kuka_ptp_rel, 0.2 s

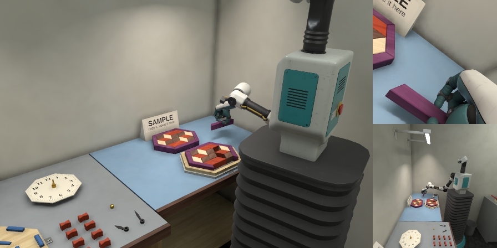R joints 8 25 102 12 -74 22, 482 -386 74, 0 0 -100, 96 -29 0, 7, tips 18 31 107, 18 61 108, 7 45 62, -10 42 56, -22 42 51. Torso joints 446. Base. Camera -268 973 730, 53 -75 -39, -81 -59 2

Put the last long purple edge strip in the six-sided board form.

PTP_REL {A1 -0.06, A2 -0.16, A3 0.30, A4 -0.25, A5 -0.20, A6 0.02}
GRIP(0.0)
SET_base({forward -2.8, left 4.4, turn_left 0.15})
